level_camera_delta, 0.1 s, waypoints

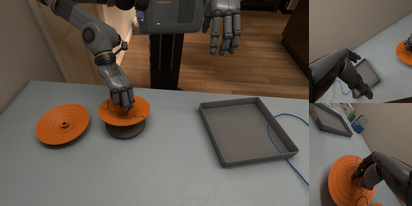R -100 436 404, -2 98 -19, 59 -14 -80, 21, tips 16 28 123, 25 67 125, 6 62 123, -13 40 61. L 157 242 471, 0 100 0, -9 0 100, 96, tips 17 13 122, 29 -106 123, 6 -107 125, -18 -107 121. Base. Camera 517, 0 73 69, 100 0 0

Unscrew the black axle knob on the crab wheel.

R500501500500479504485t502513496i499489497m500495498r500500498 L500500500 B500500500
